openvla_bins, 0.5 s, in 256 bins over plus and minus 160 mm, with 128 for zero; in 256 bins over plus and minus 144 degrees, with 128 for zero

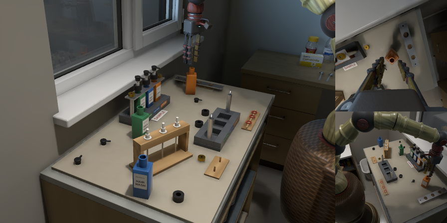R 112 -244 1476, -3 89 46, 72 -30 63, 44. Base. Camera 655, 3 -88 -47

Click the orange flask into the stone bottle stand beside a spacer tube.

127 129 129 128 128 128 85 128 128 128
